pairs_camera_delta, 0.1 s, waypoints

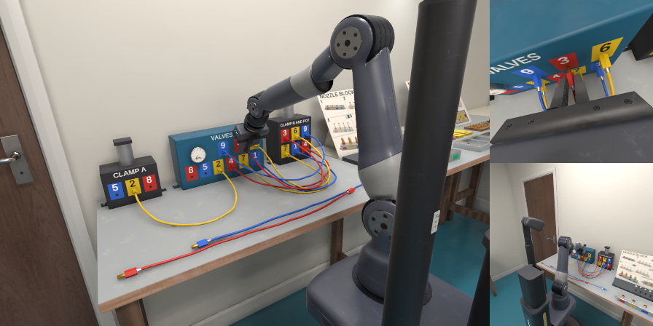R -3 -52 1005, -24 55 80, 89 -21 42, 14. Base. Camera 398, -7 -94 -33

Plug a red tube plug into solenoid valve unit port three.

position x=-8 y=-5 z=+14 rotation rx=+0.1 ry=-1.1 rz=-0.2 grip=-14 | base forward=+1 left=+0 turn_left=+0.0
